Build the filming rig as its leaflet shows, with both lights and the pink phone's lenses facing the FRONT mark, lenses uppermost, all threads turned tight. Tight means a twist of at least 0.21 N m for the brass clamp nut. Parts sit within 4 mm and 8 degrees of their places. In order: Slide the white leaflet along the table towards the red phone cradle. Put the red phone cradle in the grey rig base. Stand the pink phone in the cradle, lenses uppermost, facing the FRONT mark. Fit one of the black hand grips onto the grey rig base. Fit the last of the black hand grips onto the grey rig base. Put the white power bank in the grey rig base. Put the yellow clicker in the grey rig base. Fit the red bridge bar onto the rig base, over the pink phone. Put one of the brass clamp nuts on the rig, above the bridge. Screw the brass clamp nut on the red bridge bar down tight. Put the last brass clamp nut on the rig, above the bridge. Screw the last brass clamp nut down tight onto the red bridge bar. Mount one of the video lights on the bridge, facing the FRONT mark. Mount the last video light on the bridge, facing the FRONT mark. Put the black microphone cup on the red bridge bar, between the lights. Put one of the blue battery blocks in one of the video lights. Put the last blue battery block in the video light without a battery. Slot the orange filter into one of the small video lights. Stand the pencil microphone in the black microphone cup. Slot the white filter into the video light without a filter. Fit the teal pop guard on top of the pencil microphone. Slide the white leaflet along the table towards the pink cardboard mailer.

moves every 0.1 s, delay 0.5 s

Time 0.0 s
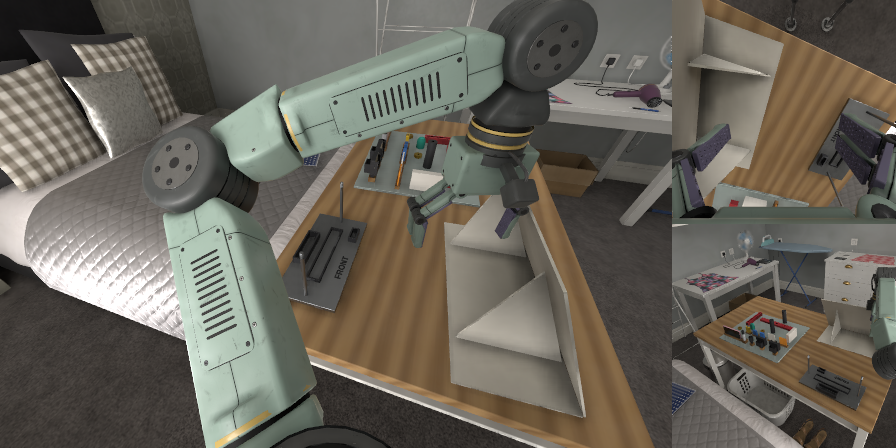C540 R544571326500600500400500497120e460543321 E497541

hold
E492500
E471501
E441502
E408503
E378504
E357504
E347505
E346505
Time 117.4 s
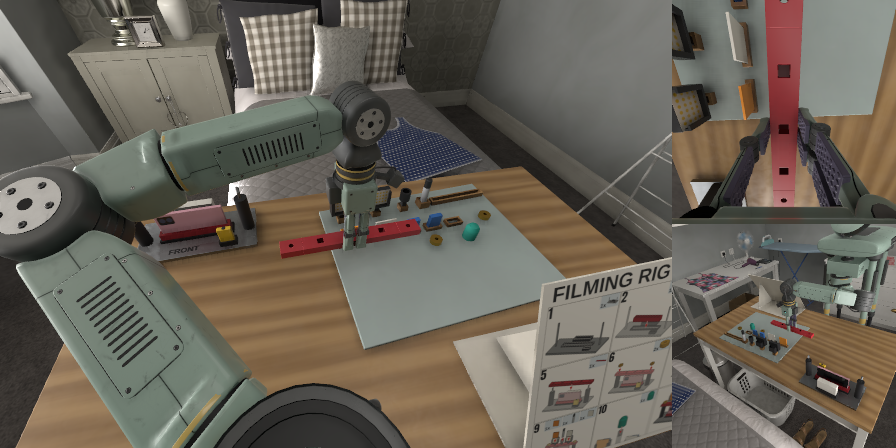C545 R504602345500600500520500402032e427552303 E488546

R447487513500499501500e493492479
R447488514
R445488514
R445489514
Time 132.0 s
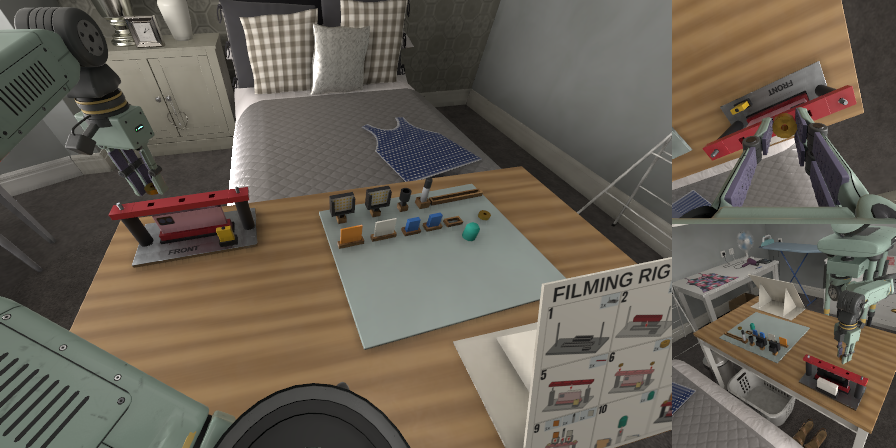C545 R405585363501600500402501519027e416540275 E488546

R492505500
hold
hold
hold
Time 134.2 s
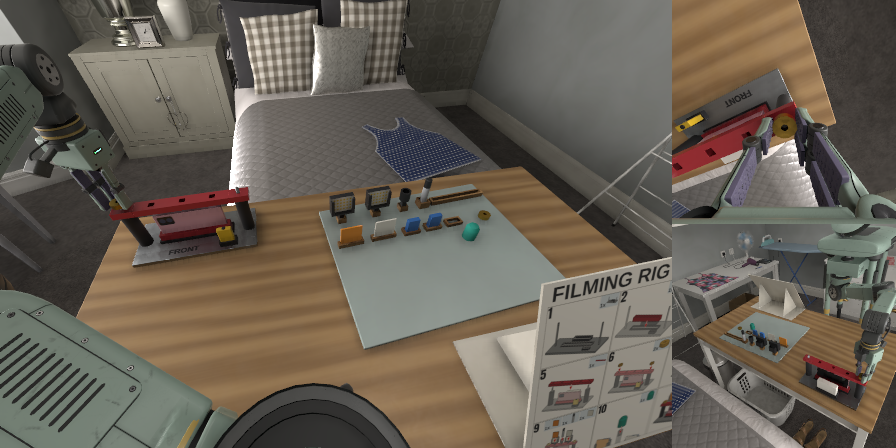C545 R383595364500600501404499526027e414548279 E488546

R500503499499556500500
R500503499500555500500
R500503499500556500500
R500503499499556500500
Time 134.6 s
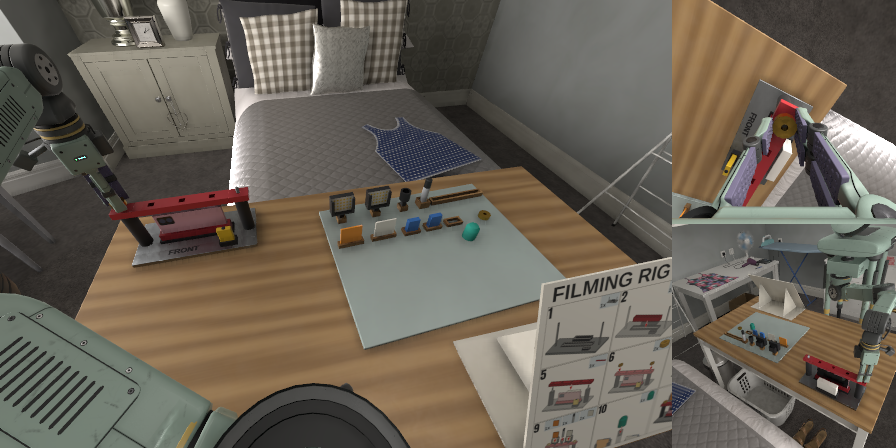C545 R383595363500600501445499584027e414550279 E488546

R500503499499557500500
R500503499499556500500
R500503500499556500500
R500503500499555500500
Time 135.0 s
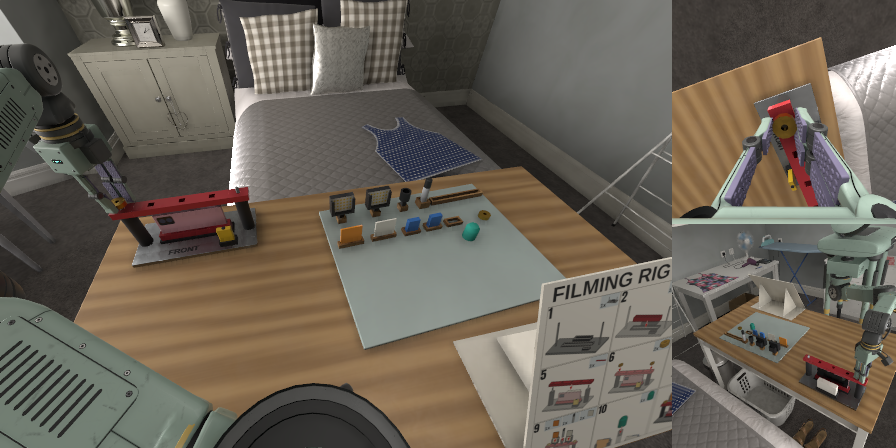C545 R383595363500600501523499597027e413552280 E488546

R500503500499555500500
R500503500499557500500
R500503500500556500500
R500503500500556500500
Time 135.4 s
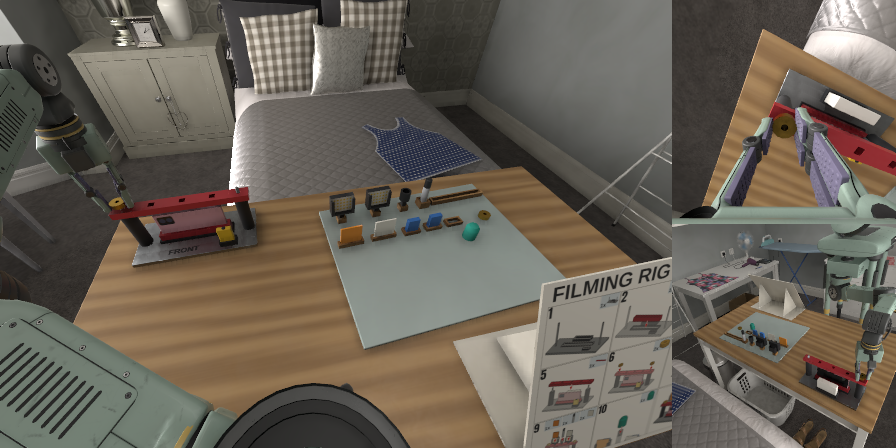C545 R383595363500600500587500550027e413553280 E488546

R500503500500557500500
R501503500500557500500
R501503500500555501500
R501503500500557500500
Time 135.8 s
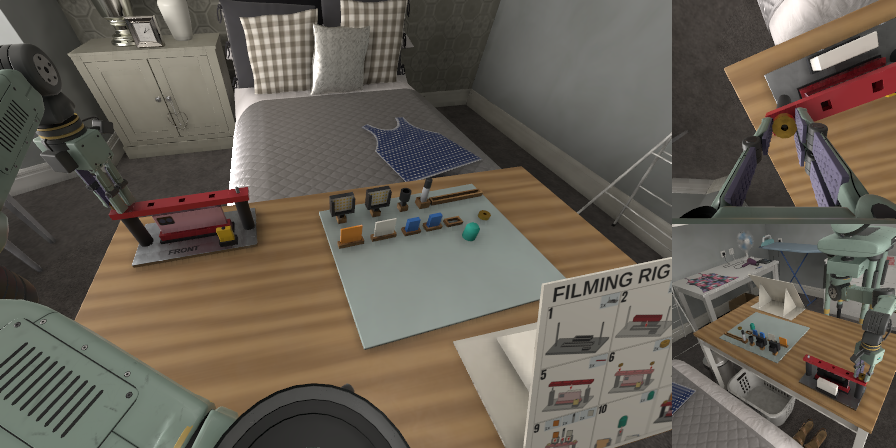C545 R383595364500600500596500472027e413554281 E488546

R501503500500556500500
R501503500500557500500
R501503500499556500500
R501503500499553500500
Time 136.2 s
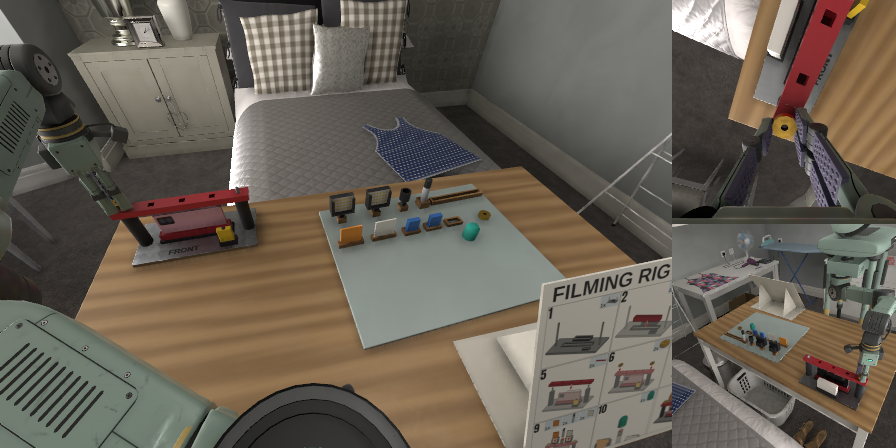C545 R383595364500600500547500412027e413555281 E488546

R501503500500544500500
R501503500500533500500
R501503500499519500500
hold
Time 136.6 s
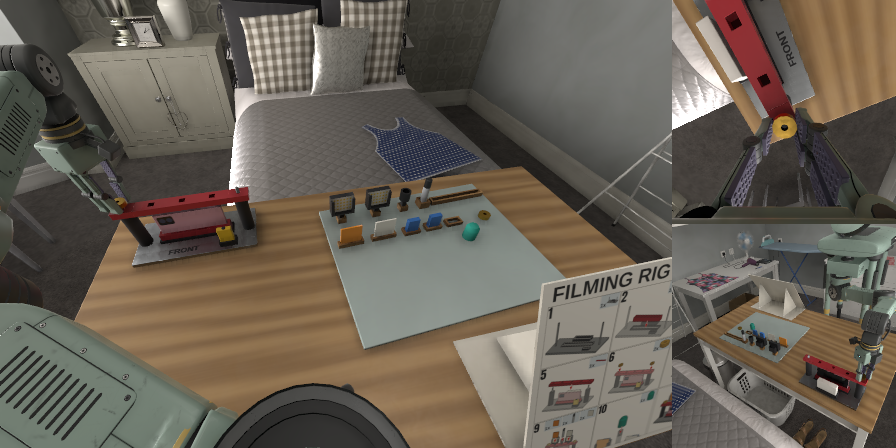C545 R383595364500600500467500406027e412556281 E488546

hold
hold
R500501500500496500510
R500500500500488500500
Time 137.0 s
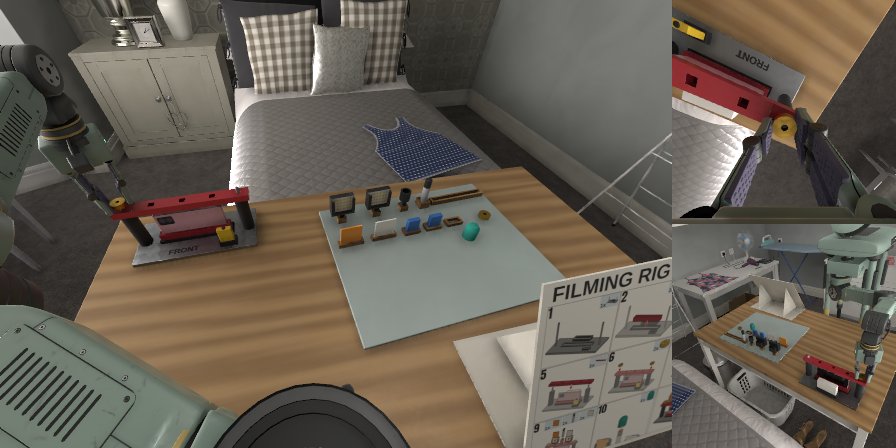C545 R383595364500600501420500439027e412557281 E488546

R500500500500471500500
R500499500500454500500
R500500499500446500500
R500500500500443500500
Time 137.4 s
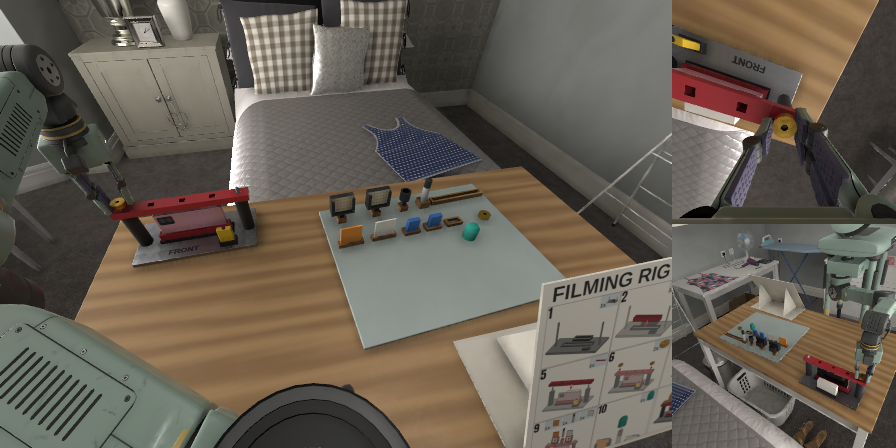C545 R383595364500600500414500449027e412557281 E488546

R499500500500443500500
R499500500500445500500
R500500499500445500500
R500500499500445500500e500501500
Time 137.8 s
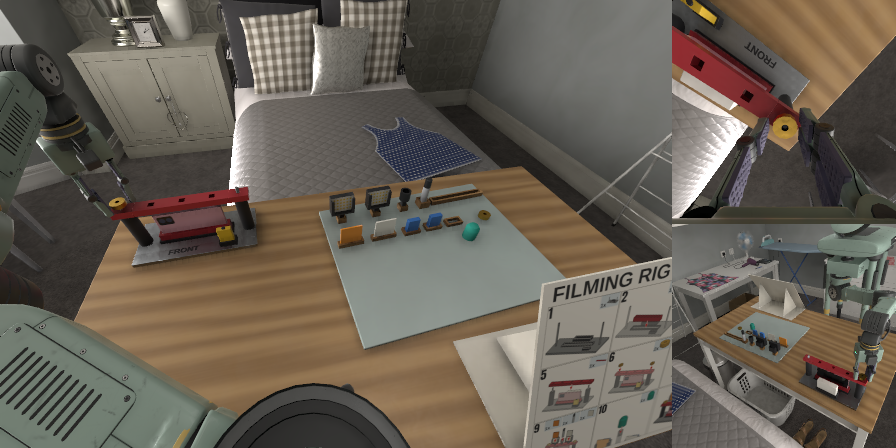C545 R383595364500600500440500420037e412556281 E488546

R500500499500443500500
R500500500500444500500
R500500500500444500500
R500500499500444500500
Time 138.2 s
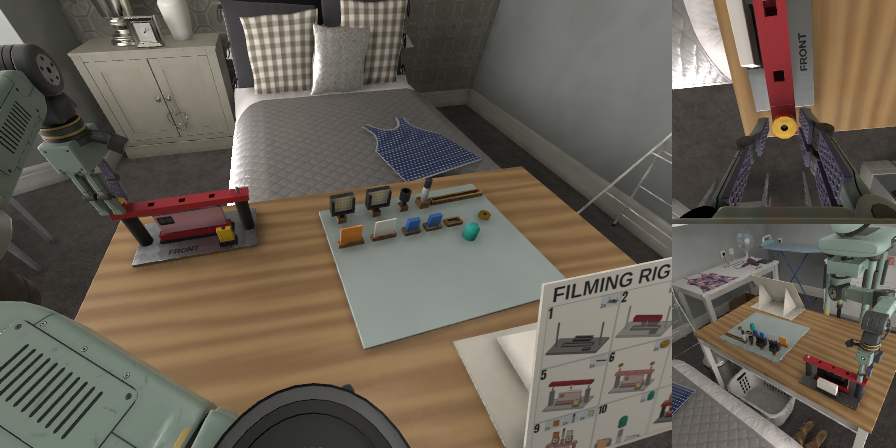C545 R383595364499600500519500402037e413555281 E488546

R500500499500443500500
R500500500500444500500
R500500500500444500500
R500500500500444500500
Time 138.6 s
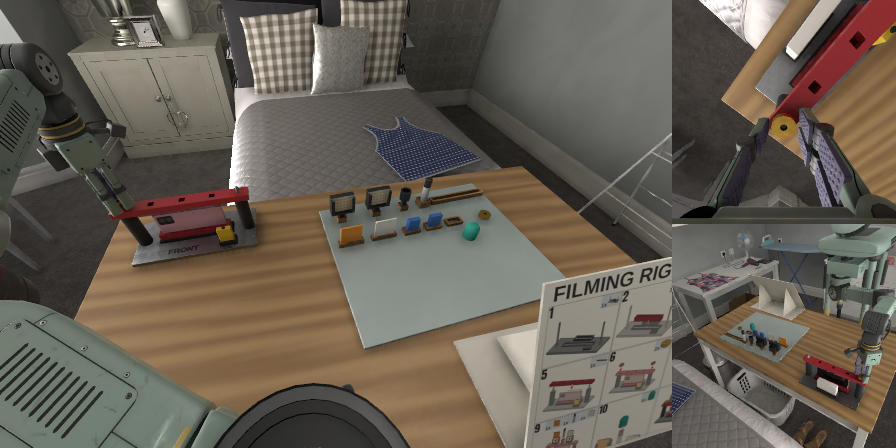C545 R383595363500600499584500446037e413555281 E488546

R501500499500445500500
R501500500500444500500
R500500500500444500500
R501500500500445500500
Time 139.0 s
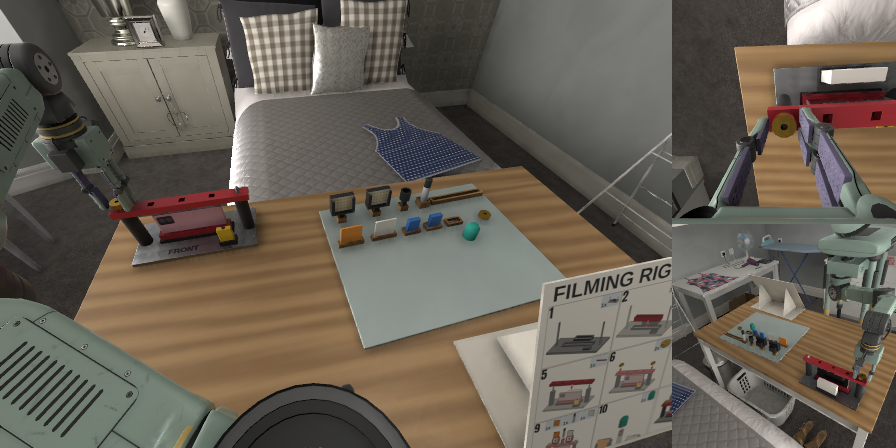C545 R383595363500600499599500515037e413554281 E488546

R501500500500444500500
R500500501500443500500
R500500501500444500500
R501500501500445500500
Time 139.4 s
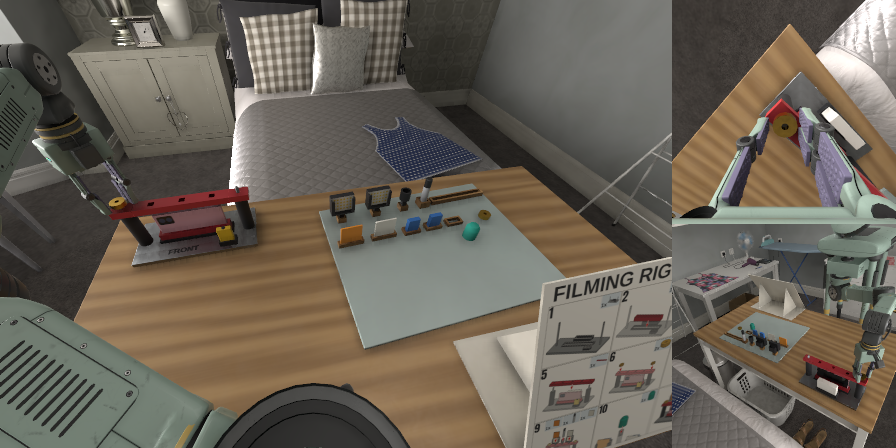C545 R383595363501600500547500588037e413552280 E488546

R500500500500443500500
R500499500500446500500e500498500
R500500500500453500500
R500501501500463500463
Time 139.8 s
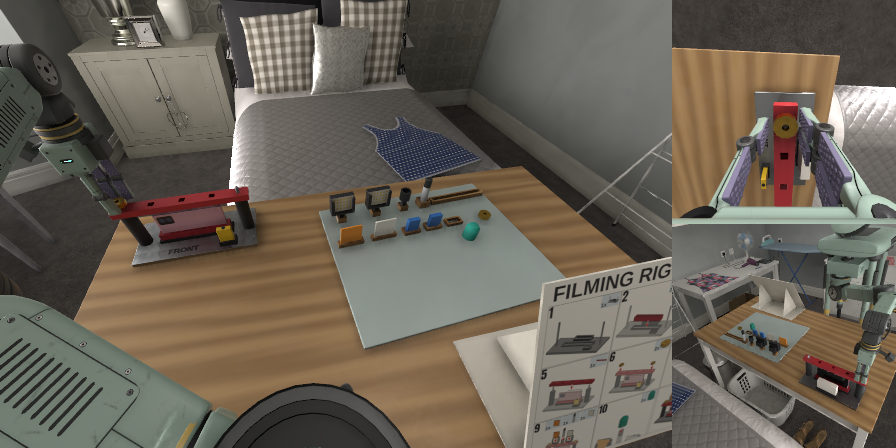C545 R383595363500600500467500594037e414550280 E488546

R499500500500477500500
R500499500500489500500
R500500500500503500500
R501500499500515500500
